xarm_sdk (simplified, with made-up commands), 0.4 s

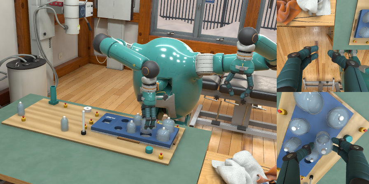R 512 87 89, 1 1 -100, 79 61 1, 42, tips 0 -29 145, 12 30 147, -12 29 146. L 372 419 243, 1 0 -100, 0 -100 0, 24, tips 0 21 146, 12 -20 147, -12 -20 147. Base. Camera 1638 483 690, -87 -34 -36, -39 92 6
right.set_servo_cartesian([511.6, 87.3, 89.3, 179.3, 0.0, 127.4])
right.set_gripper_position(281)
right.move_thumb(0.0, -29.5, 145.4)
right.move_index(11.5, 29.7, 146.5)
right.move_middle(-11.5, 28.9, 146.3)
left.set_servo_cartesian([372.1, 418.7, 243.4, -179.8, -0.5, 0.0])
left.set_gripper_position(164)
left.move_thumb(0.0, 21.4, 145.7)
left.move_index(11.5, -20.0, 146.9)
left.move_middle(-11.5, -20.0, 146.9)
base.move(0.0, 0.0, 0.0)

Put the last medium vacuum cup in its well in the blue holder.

right.set_servo_cartesian([510.8, 87.1, 83.0, 179.3, -0.2, 127.7])
right.set_gripper_position(182)
right.move_thumb(0.0, -15.7, 141.7)
right.move_index(11.5, 18.6, 143.9)
right.move_middle(-11.5, 19.3, 143.8)
left.set_servo_cartesian([372.0, 418.5, 243.2, -179.8, -0.4, 0.0])
left.set_gripper_position(168)
left.move_thumb(0.0, 21.3, 145.8)
left.move_index(11.5, -20.4, 147.0)
left.move_middle(-11.5, -20.4, 147.0)
